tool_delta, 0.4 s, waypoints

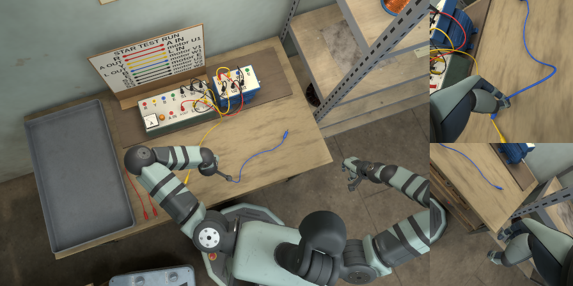R 506 1297 193, 10 94 -32, -32 33 89, 17, tips 12 19 104, 13 60 105, 6 36 62, -8 34 55. L -12 1375 221, -8 92 -38, -19 -39 -90, 0, tips 11 -36 105, 14 -42 105, 5 -37 52, -8 -37 47. Base. Camera 2268, 0 97 24, 100 0 0

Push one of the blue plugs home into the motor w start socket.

R500500500499499500499t500500500m500500500r500500500 L523468521510501500501t502484494i503514494m500500500r500501501 B500500501
